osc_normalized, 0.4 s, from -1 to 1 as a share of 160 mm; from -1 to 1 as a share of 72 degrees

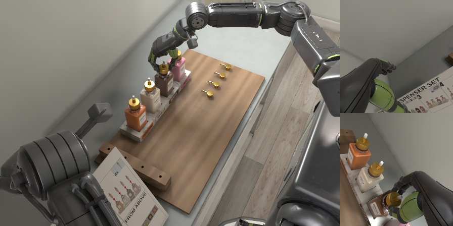R 592 -234 161, -1 0 -100, 85 53 0, 27, tips 15 26 124, 24 69 125, 5 68 125, -10 41 57, -21 40 52. L 467 355 411, 0 0 -100, -100 0 0, 96, tips 15 12 123, 21 -106 124, 4 -106 125, -13 -107 122, -28 -104 102. Base. Camera 158 455 920, 32 -54 -78, -86 -51 -1

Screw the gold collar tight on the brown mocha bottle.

[0.007, 0.008, -0.011, 0.001, -0.001, -0.517, 0.74, 0.000, 0.000, 0.000, 0.000, 0.000, 0.000, 0.000, 0.000, 0.000, -0.006, 0.004, -0.002, -0.003, 0.006, -0.009, 0.002, 0.001, -0.001, 0.000, 0.000, 0.000, -1.00, 0.000, 0.000, 0.000, 0.000, 0.000, 0.000, 0.000, 0.000, 0.000, 0.000, 0.000, 0.000, 0.000, 0.000, 0.000, 0.000, 0.000, 0.000]
